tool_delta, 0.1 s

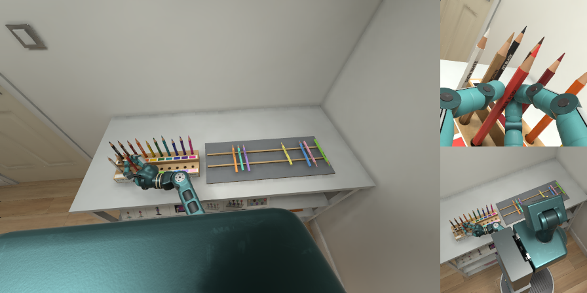R -370 589 387, -76 0 65, 65 -1 76, 8, tips 0 -19 152, 7 4 153, -7 4 153. Base. Head 85 52. Camera 717, 0 79 62, 100 0 0

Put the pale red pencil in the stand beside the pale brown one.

R490500500500500500492t500504499i497498499m503498498 B500500500 E500500
